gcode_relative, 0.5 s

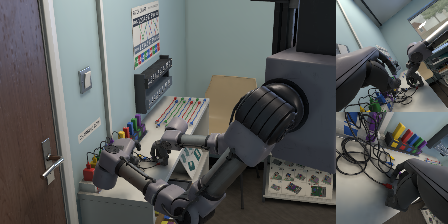R 696 -186 0, 2 0 -100, 95 -32 2, 9, tips 15 29 108, 22 63 109, 5 43 74, -11 40 66, -27 38 60. L 617 35 154, 29 -75 -59, -28 52 -80, 7, tips 21 -28 124, 22 -66 125, 5 -34 76, -11 -33 67, -26 -33 61. Base. Camera -320 974 785, 60 -72 -34, -77 -63 -3

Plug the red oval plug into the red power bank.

T1 G91 G1 X0.5 Y-0.1 Z-2.8 A0.0 B0.0 C0.0 S9.1
T2 G91 G1 X0.0 Y0.0 Z0.0 A0.0 B0.0 C0.0 S7.1
